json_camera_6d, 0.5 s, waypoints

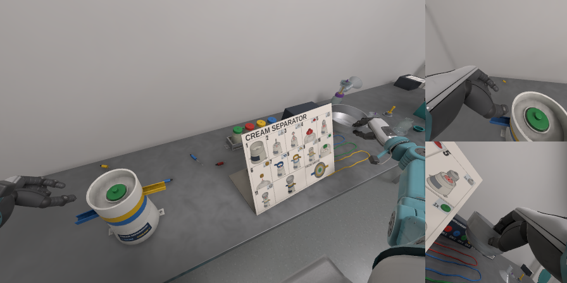R 585 -47 695, -1 0 100, -2 -100 0, 1, tips 15 40 124, 21 57 125, 4 55 124. L -349 118 398, 36 25 90, 81 40 -43, 24, tips 15 -19 124, 16 -74 125, 6 -43 74. Base. Head -23 43. Camera 605, 0 -73 -68
{"right": {"position": [0.585, -0.047, 0.695], "rotation": [-1.000, 0.023, -0.012, -0.023, -1.000, -0.004], "gripper": 0.001, "thumb": [0.015, 0.040, 0.124], "index": [0.021, 0.057, 0.125], "middle": [0.004, 0.055, 0.124]}, "left": {"position": [-0.349, 0.118, 0.398], "rotation": [0.469, -0.881, 0.060, 0.808, 0.401, -0.431], "gripper": 0.024, "thumb": [0.015, -0.019, 0.124], "index": [0.016, -0.074, 0.125], "middle": [0.006, -0.043, 0.074]}, "base": [0.000, 0.000, 0.000], "head": [-0.394, 0.747]}

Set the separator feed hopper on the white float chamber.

{"right": {"position": [0.590, -0.140, 0.578], "rotation": [-0.959, 0.200, -0.200, -0.198, -0.980, -0.029], "gripper": 0.000, "thumb": [0.017, 0.054, 0.119], "index": [0.020, 0.049, 0.122], "middle": [0.005, 0.048, 0.121]}, "left": {"position": [-0.441, 0.172, 0.407], "rotation": [0.141, -0.977, 0.157, 0.984, 0.120, -0.133], "gripper": 0.025, "thumb": [0.015, -0.019, 0.124], "index": [0.015, -0.075, 0.125], "middle": [0.006, -0.044, 0.075]}, "base": [0.000, 0.000, 0.000], "head": [-0.392, 0.747]}
